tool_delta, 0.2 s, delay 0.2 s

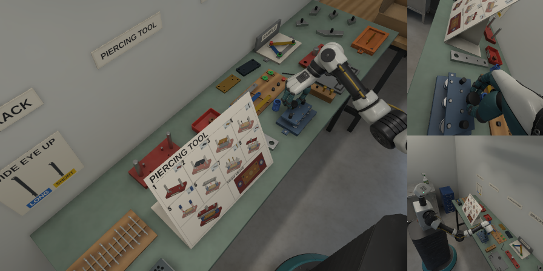R 334 845 748, 1 100 -1, -94 0 -34, 25, tips 15 27 124, 24 67 125, 6 67 125, -10 40 63, -21 39 57. Base. Camera 917, -2 82 58, 100 2 0

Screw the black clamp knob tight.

R501500499500500542485t502528490i498486496m499487495r500500495l500500497 B500500500
